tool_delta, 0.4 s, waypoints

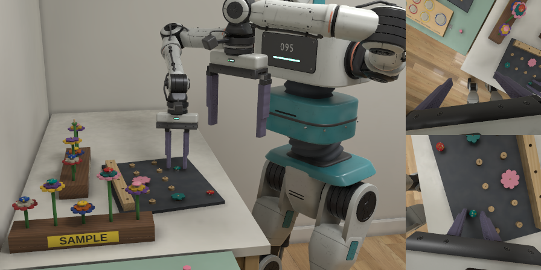R -78 572 1484, -1 99 -15, -100 0 8, 41. L 79 321 1085, 0 100 0, -75 0 66, 128. Camera 602, 0 30 95, 100 -1 0

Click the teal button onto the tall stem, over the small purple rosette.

R499500504500500500472 L500501500
